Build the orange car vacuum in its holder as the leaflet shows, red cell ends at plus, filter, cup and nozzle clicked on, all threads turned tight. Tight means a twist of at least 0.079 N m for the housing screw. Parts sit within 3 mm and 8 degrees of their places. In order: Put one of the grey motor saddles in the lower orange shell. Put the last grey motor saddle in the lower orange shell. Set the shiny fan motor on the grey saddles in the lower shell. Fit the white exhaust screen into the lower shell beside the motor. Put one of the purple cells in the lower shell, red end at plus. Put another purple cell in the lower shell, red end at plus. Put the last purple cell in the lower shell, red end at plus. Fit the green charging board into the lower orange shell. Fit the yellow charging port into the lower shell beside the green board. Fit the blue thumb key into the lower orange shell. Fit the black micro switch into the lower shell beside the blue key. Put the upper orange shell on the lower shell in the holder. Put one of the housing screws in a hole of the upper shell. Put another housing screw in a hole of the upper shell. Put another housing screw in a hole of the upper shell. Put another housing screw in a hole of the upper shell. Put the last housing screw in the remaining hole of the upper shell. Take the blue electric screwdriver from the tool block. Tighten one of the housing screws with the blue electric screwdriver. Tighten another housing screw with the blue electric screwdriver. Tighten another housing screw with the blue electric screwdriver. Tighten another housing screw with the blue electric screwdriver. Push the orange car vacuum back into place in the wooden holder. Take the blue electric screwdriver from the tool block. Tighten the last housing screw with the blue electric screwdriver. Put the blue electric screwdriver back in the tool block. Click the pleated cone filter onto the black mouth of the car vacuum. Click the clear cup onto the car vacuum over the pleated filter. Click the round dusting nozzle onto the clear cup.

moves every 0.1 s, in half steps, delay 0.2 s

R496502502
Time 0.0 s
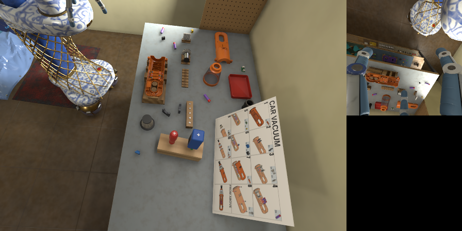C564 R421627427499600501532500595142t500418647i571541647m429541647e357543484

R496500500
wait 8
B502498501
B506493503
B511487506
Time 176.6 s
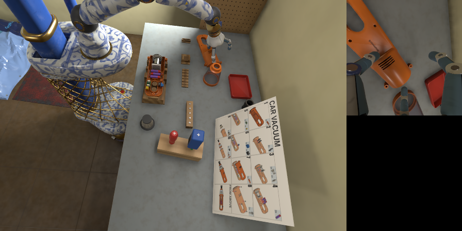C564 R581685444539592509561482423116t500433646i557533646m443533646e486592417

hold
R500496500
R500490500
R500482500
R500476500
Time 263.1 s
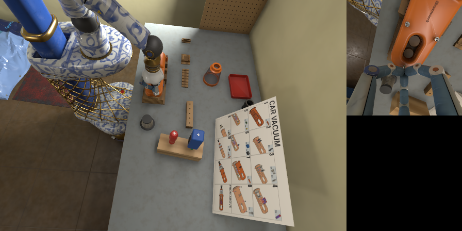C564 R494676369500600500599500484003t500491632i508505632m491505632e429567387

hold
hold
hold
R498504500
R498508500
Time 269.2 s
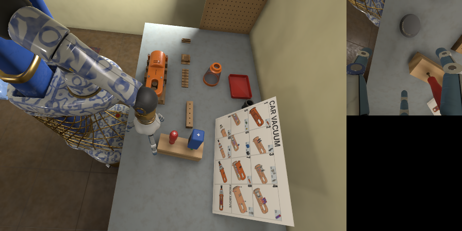C564 R492670313500600500599500484142t500418646i571541647m429541647e425565335

R512484501500508500500t500506500i496498500m504498500
R526464501500518502500t500511500i491495500m509495500
R545440503500528502500t500512500i490494500m510494500
R559424503500536502500t500510500i490494500m509494500
R565414505500542502500t500507500i490494500m509494500
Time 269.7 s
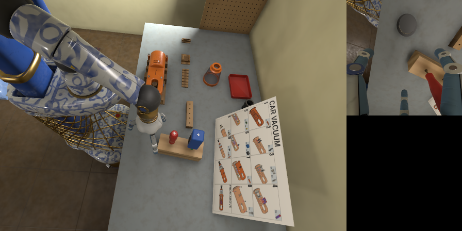C564 R495666313499600500597501477137t500423647i566538647m434539647e427564336

R567414503500546502500t500505500i490494500m510494500
R568422498498550502500t500505500i490494500m510495500
R570434492498552502500t500506500i490494500m510495500
R571450486498556500500t500507500i490494500m510494500e558530481
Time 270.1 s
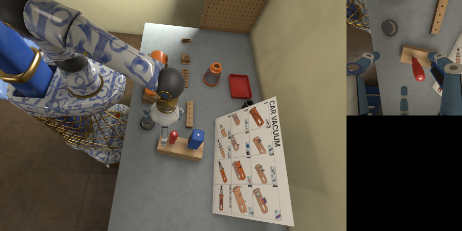C564 R508648314497600500586502449111t500434647i554531647m445531647e434565338

R568464478498558498500t500508500i490494500m510494500e558536481
R565480473498560496500t500509500i496498500m508495500e561538485
R565492471497562494500t500509500i496498500m504497500e561542489
R563506467497562494500t500509500i497499500m503498500e561546489
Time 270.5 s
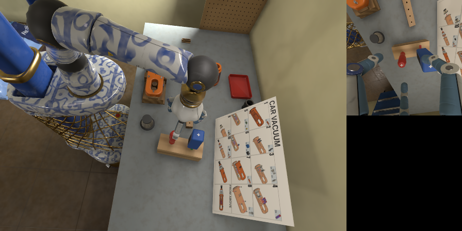C564 R523637311496600500558502418088t500442647i542524647m457525647e447571335

R557518467498556496500t500505500
R538530480500536496500t500509499i486492497m515492497
R517536492500516496500t500502500i499499500m501500500
R504526496498506498500t500508499i492495498m507496498
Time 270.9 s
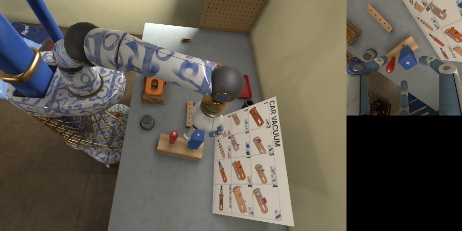C564 R536637304499600500516501401074t500453647i538522647m462522647e461582333

R500514498t500500501i506503501m493504501
hold
R500500500t500498500
hold
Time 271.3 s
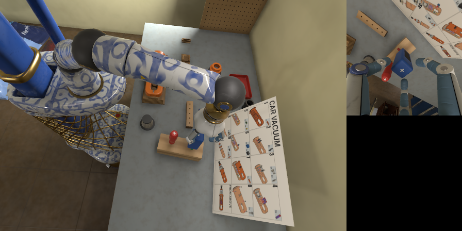C564 R539643303500600500509500400060t500459646i532518646m468518646e462583332

hold
hold
R496506498500502500500
R490516497
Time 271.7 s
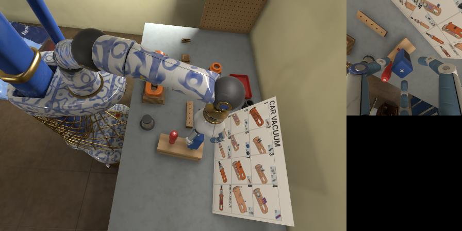C564 R539643303500600500509500400070t500457646i537521647m463522647e462583332

R486530498502504500500
R488542497
R492546499500502500500
R494548501
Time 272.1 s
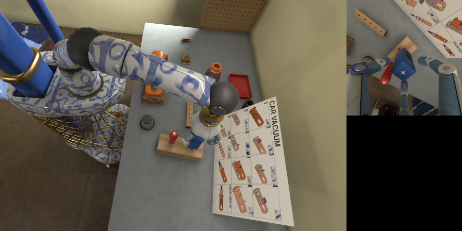C564 R537648303500600501506501400070t500457646i537521647m463522647e460582331

R496548498
R500546498
R500538500
R500528500
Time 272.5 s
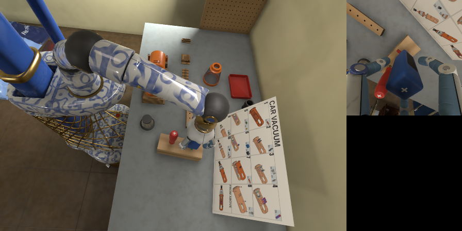C564 R535659303500600500506500400070t500457646i537521647m463522647e459582330

R500518500
R500510500
Re497504492
hold
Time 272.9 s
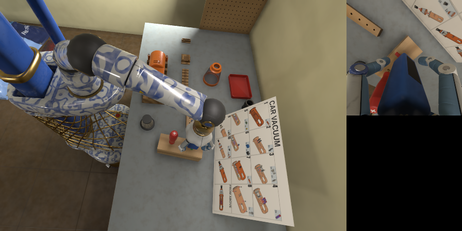C564 R536664303500600500506500400070t500457646i537521647m463522647e460584329

R500500500
hold
Rt500502500i498499500m502498500
Rt500508500i493496500m507496500
Rt500511500i490494500m510494500
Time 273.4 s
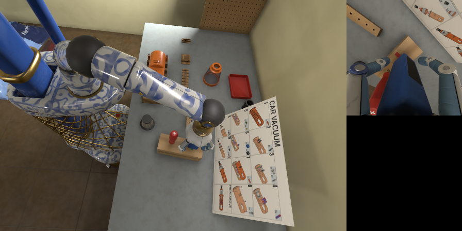C564 R536665303500600500506500400070t500457646i537521647m463522647e460584328

Rt500511500i490494500m511494500
Rt500511500i489494500m511494500
Rt500508500m511494500
Rt500505498i492495497m508495497
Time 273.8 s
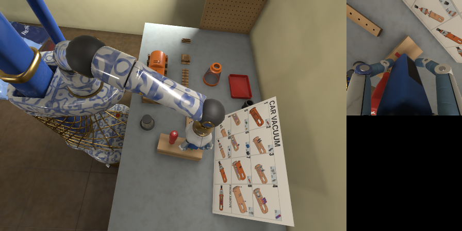C564 R536665303500600500506500400050t500467646i529517647m471517647e460584328

Rt500519492i474485486m526485486
Rt500531483i461477472m538478471
Rt500535480i458477468m541477467
Rt500535479i457477467m542476466
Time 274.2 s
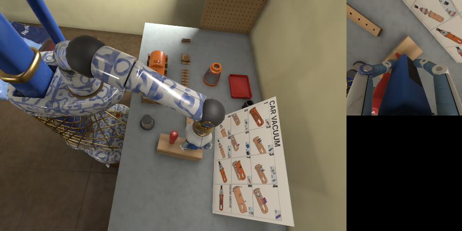C564 R536665303500600500506500400043t500470647i526515647m475514647e460584328

hold
Rt500534480
R500492500t500533481m541474466
R500484500
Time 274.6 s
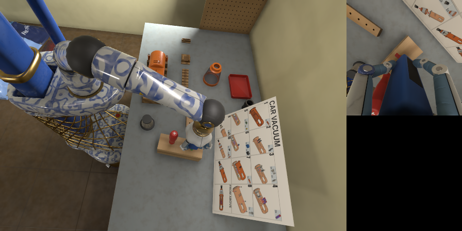C564 R536665303500600500506500400041t500472645i526514646m476515646e460584328

R500472500
R500460500
R498446500
R498442502
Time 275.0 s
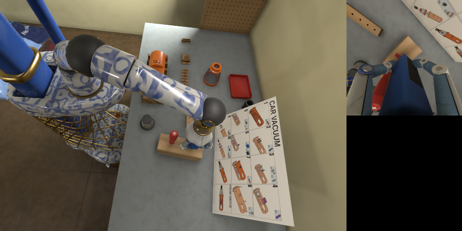C564 R536662303500600500506500400041t500472645i526514646m476515646e459584328

R500442502
R497446506
R478444535
R457444567
